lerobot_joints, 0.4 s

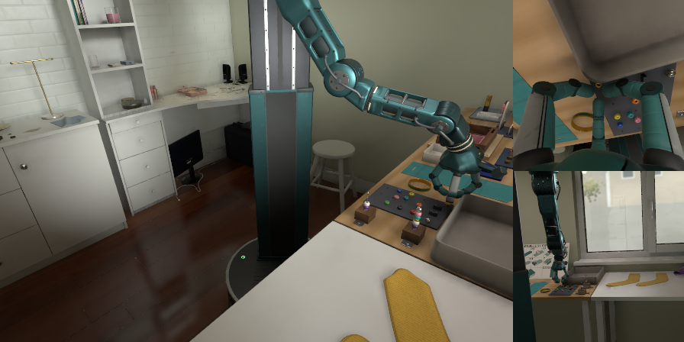R joints -62 28 51 25 -45 140, 284 461 31, 0 0 -100, 0 -100 0, 15, tips 0 -16 136, 14 8 137, -14 8 137. Torso joints 777. Base. Camera 1019 -12 501, -89 -7 -45, -6 100 -5
{"j1.pos": -62.3, "j2.pos": 27.8, "j3.pos": 51.3, "j4.pos": 24.9, "j5.pos": -45.5, "j6.pos": 139.9, "grip.pos": 10, "thumb_x.pos": 0.0, "thumb_y.pos": -15.8, "thumb_z.pos": 136.5, "index_x.pos": 13.8, "index_y.pos": 8.0, "index_z.pos": 136.8, "middle_x.pos": -13.5, "middle_y.pos": 7.8, "middle_z.pos": 136.8, "t1.pos": 777.2, "forward.pos": 0.0, "left.pos": 0.0, "turn_left.pos": 0.0}

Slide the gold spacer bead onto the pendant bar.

{"j1.pos": -62.2, "j2.pos": 28.0, "j3.pos": 50.0, "j4.pos": 25.6, "j5.pos": -44.4, "j6.pos": 138.9, "grip.pos": 10, "thumb_x.pos": 0.0, "thumb_y.pos": -16.1, "thumb_z.pos": 136.5, "index_x.pos": 13.5, "index_y.pos": 8.4, "index_z.pos": 136.9, "middle_x.pos": -13.6, "middle_y.pos": 7.4, "middle_z.pos": 136.9, "t1.pos": 777.2, "forward.pos": 0.1, "left.pos": 0.0, "turn_left.pos": 0.0}
